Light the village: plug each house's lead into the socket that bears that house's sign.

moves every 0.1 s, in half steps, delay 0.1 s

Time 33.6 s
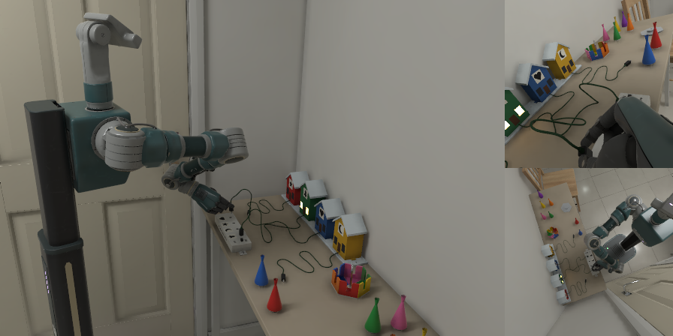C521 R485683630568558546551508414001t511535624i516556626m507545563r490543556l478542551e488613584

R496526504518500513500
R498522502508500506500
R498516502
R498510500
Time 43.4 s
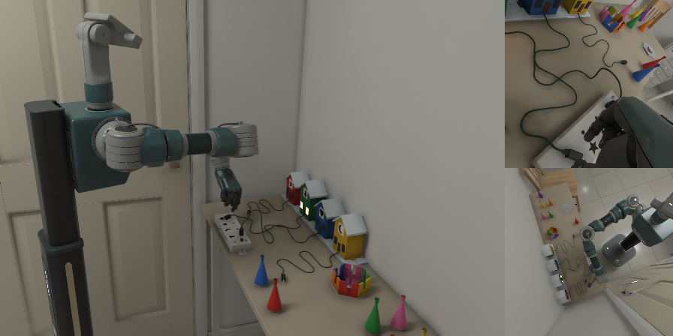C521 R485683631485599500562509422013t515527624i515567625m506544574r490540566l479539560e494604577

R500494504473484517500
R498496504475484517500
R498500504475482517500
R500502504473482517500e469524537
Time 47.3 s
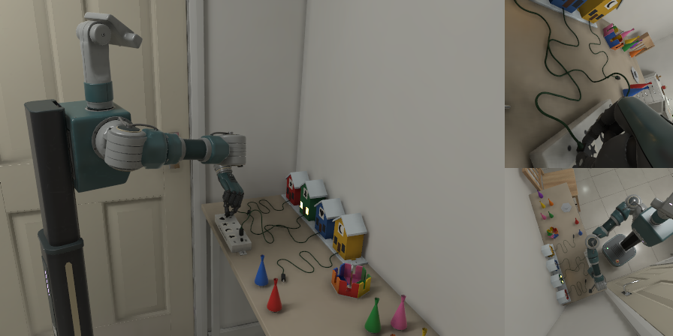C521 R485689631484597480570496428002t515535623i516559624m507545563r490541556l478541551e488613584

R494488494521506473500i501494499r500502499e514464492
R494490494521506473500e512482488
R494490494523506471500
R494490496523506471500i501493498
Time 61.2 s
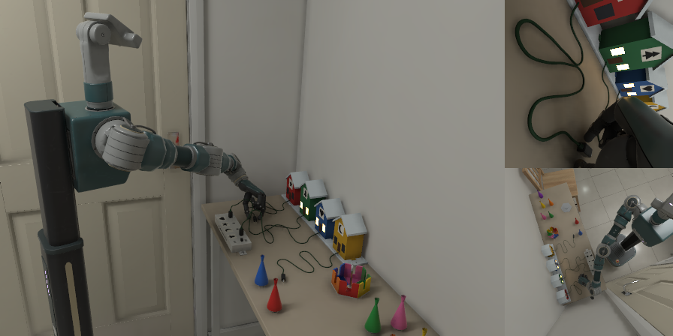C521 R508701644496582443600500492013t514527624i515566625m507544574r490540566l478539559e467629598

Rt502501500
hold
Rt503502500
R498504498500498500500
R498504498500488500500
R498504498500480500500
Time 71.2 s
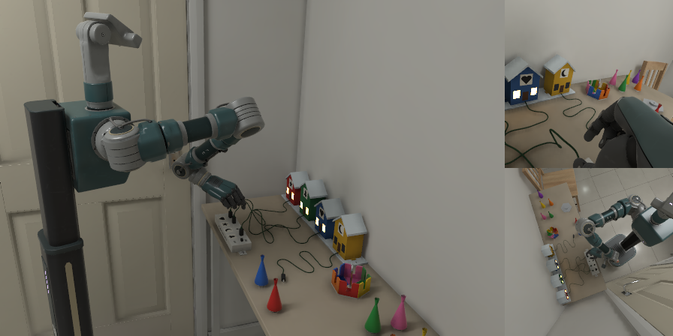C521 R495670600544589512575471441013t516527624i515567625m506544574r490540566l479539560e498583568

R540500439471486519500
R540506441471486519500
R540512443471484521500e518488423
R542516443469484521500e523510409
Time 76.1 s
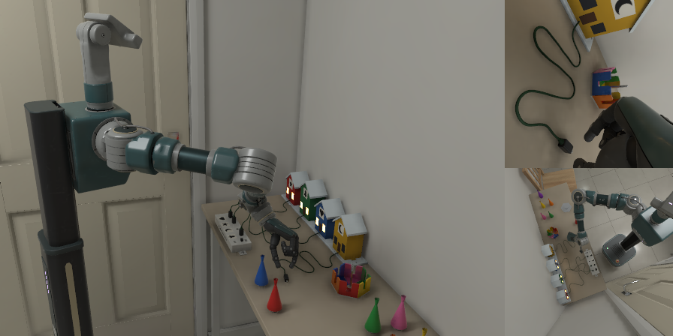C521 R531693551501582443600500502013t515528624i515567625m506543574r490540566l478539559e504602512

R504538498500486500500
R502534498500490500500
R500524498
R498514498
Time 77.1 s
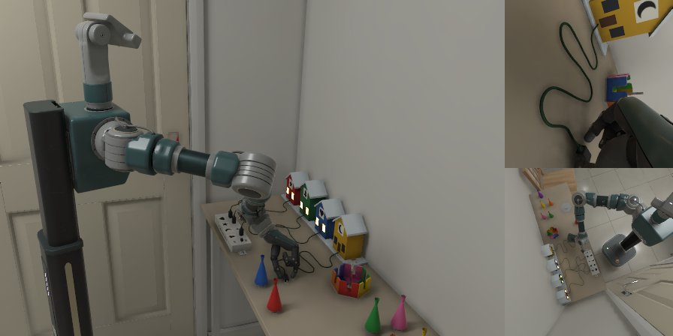C521 R533701551505582443600500509013t514527624i515566625m506543574r490540566l478539559e504606513

R496502500t501503500i500499501
R496500502t501505500i500496500
Rt501505500i501495500
R494502500t501504500i501494500
Rt500504500i501494500
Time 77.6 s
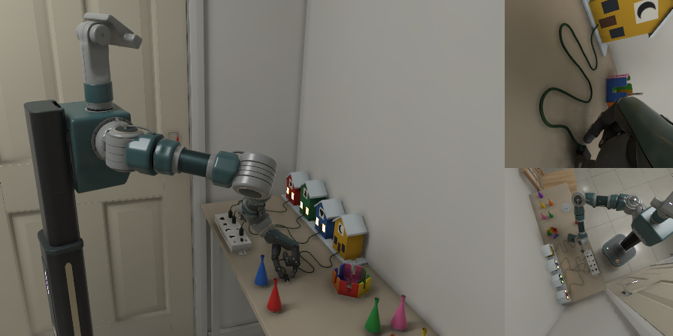C521 R533701551505582443600500509007t515532624i515564626m506543574r490540566l478539559e504606513

Rt500504500i501493499
Rt500504500i501491499
Rt500504500i501492499
Rt500503499i501494498
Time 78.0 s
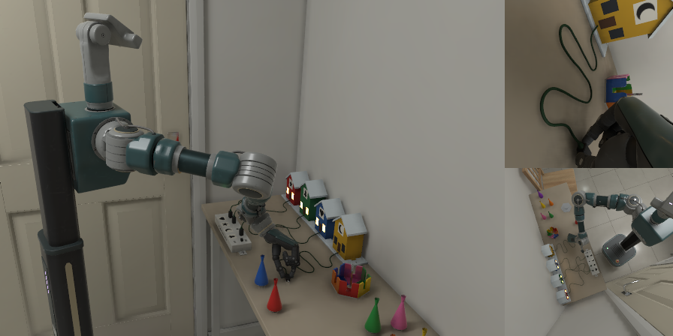C521 R533701551506582443600499509002t515535625i515560627m506544574r490540566l478539559e504606513

Rt501511496i502487495m500500498r500500498l501500498
Rt502518493i504480492m500500497r500500497
Rt502519492i504479491m500500497r500500497l501500497
Ri504478491m500500497r500500497
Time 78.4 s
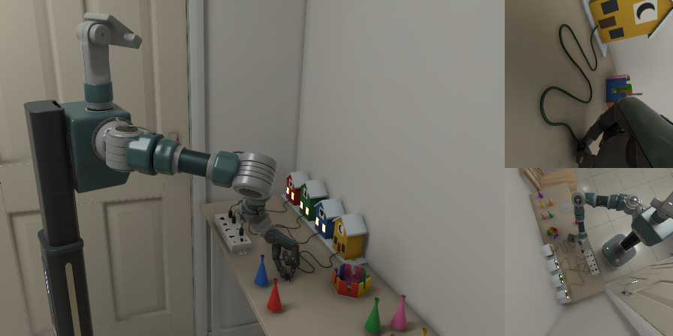C521 R533700551506582443600499509000t515538624i516559626m506544572r490540563l479539557e504606513

R494498502t502518493m500500497r500500497l500500498
R490492506502502500500m500500497r500500497l500500498
R486478512510506496500m500500497r500500497l500501498
R481460521520510491500
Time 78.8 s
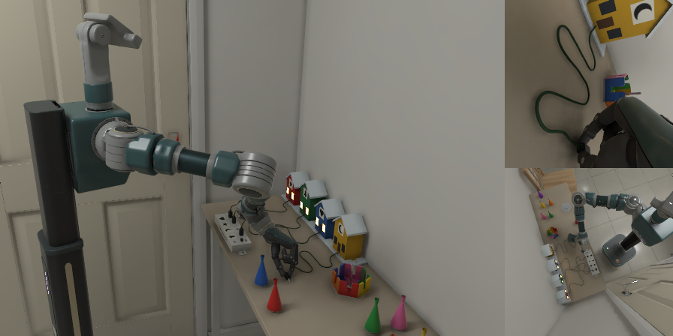C521 R531699552506583445600498507000t513538623i521558626m506544568r490540560l479540554e504605513

R475448529526514487500t506512496i497485494m500500497r500501497l500501498
R471448535528518485500t507507498i496490496m500500497l500501498
R469452537530518485500t507509498i498489496m500500497l500501498
R469454539530518485500i501490497m500501498r499501499
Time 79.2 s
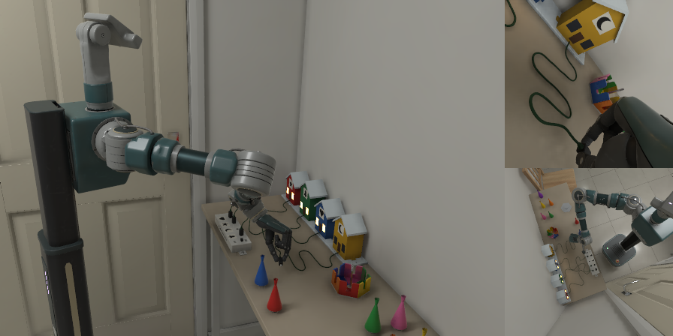C521 R526688560509592463599488494001t517535624i516558626m506544564r491541557l478541552e503603509

R469456539530518485500t501510497i501492497l500501499
R467458539530518485500t500510497i501491497m500501499r499501499
R465460539530518485500r500502499
R465460541530518485500t500509497e505498520
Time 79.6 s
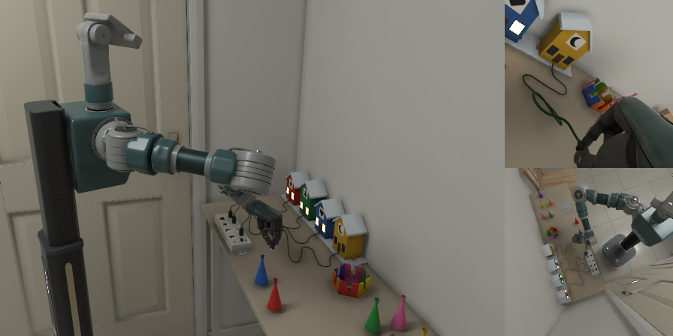C521 R520679569516597482595480477001t518536624i516559626m506545563r490542556l478542551e503603510

R465462543530518485500
R465462545530518485500e509492532
R465466543528518485500e511482544
R463466545527518483500e512476558
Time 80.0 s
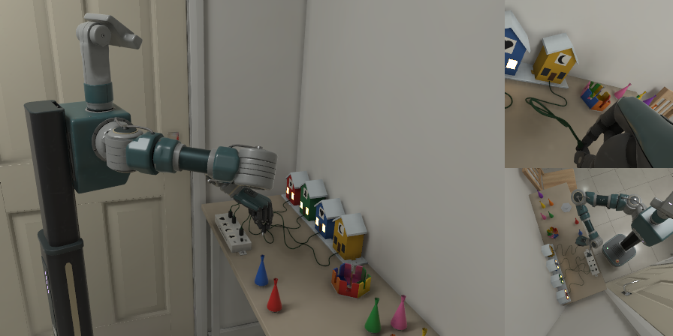C521 R513671579526597501589477460001t518536624i516559626m506545563r490543556l478542551e505601518

R463470545529520483500e510474566
R463472547530518485500t499509497
R461476547530518485500
R459482547530518485500
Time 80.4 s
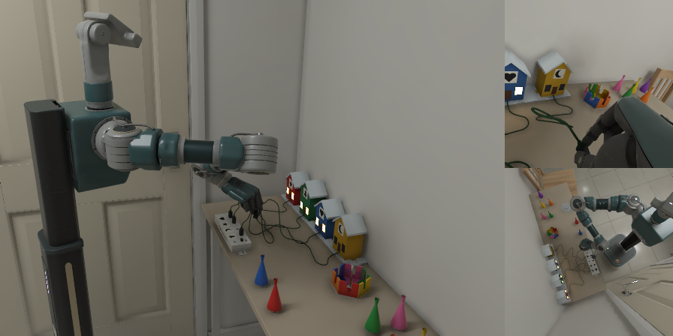C521 R506665589538591518579478443001t517536624i516559626m506545563r490543556l478542551e507599531

R460486549530518485500
R460492553529518483500
R460502553529518483500t500510497i502489497e478446625
R462514551530518485500t500509497i502490497e472476611
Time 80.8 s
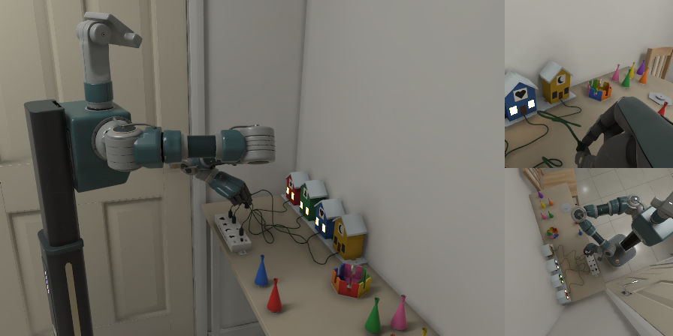C521 R498664601551580531569483429001t516536624i516559626m506545563r490543556l478542551e504594553

R467530543532518485500t500510497i502489497e471508591
R471546533532518485500t500509497i501490497e472532579
R477558525530518485500e472550563
R483562517528518485500e474554551
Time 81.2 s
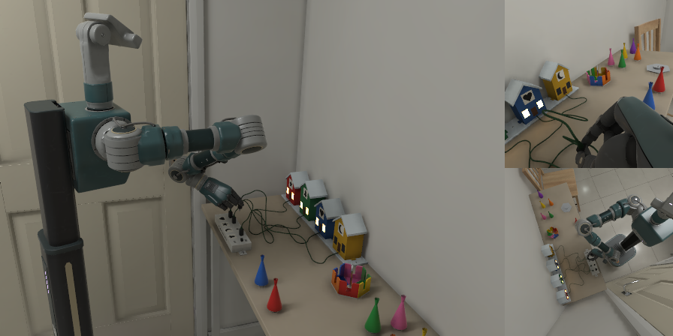C521 R492672609564566540557494418001t516536624i516559626m506545563r490543556l478542551e498600571

R488556508522512489500
R492542502514506494500
R496522500506504498500
hold
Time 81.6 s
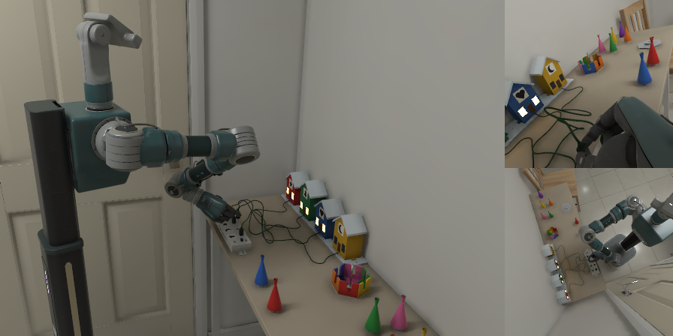C521 R491681610571557542551500414001t515536624i516559626m506545563r490543556l478542551e495609575

R498500500500500500500
hold
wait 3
R496506502496500500500
R496516502494500498500
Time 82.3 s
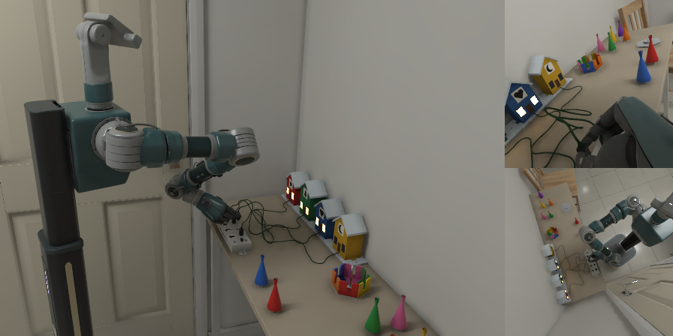C521 R491681610570557542551500414001t515536624i516559626m506545563r490543556l478542551e495609575

R496526504492500498500
R496528504494500498500
R496524502496500498500
R498518500
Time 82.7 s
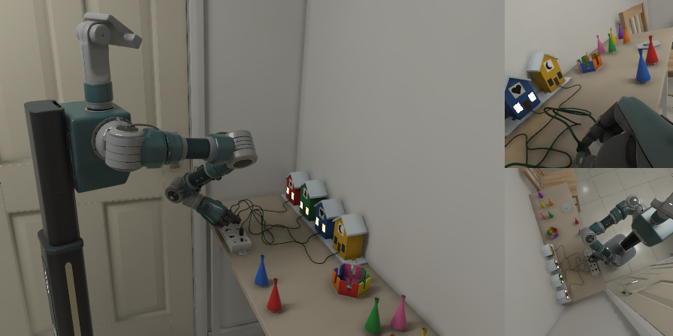C521 R491687611571559539551495414001t515536624i516559626m506545563r490543556l478542551e492613578

R498512500
R496508500
R496504500
Rt501510497i502489496
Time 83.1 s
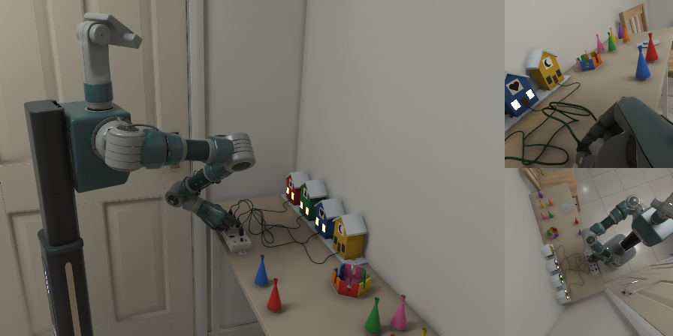C521 R491689610571558539551494414001t516536624i516559626m506545563r490543556l478542551e492614578

Rt501512496i502487495
Rt501514495i503485494
Rt501516495i503483494
Rt501518493i503482493
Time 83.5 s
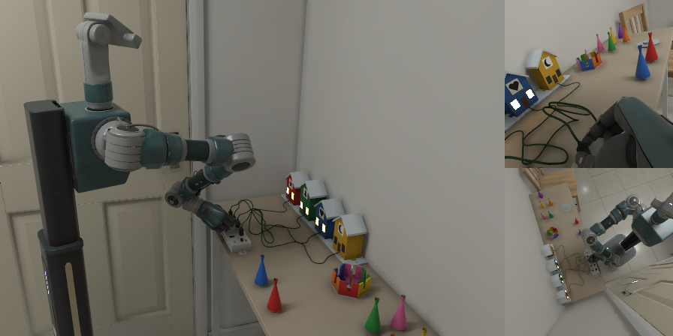C521 R491689610571558539551494414001t516536624i516558626m506545563r490543556l478542551e492614578

Rt501520492i503480492
hold
Rt501519493
hold
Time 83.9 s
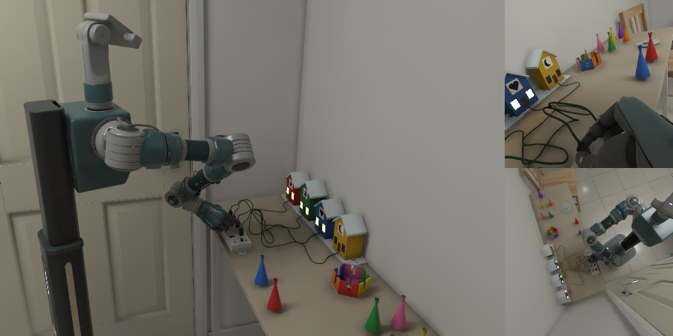C521 R491689610571559539551495414000t516537624i516558626m506545563r490543556l478542551e492614578

hold
hold
hold
hold
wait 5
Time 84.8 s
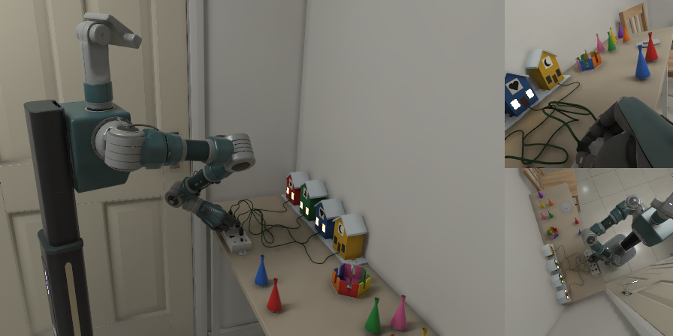C521 R491689610571559539551495414000t515537624i516558626m506545563r490543556l478542551e492614578

hold
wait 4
Rt503520493
Rt503522492i503478491
R496506502494500498500t505532484i506468483
